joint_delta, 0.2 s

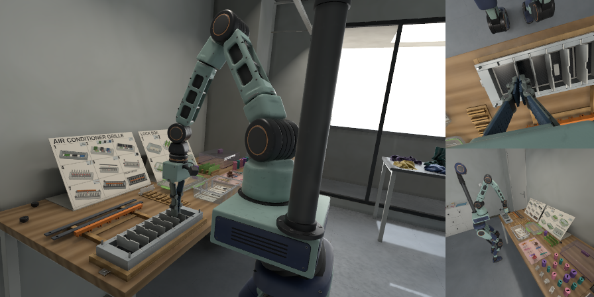R joints 28 31 19 133 -29 20 16, 367 -64 827, 0 0 -100, -1 100 0, 2. Torso joints 359. Base. Camera -138 610 1211, 44 -88 -17, -88 -46 8

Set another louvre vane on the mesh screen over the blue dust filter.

R500500500500500500500515 B500500500
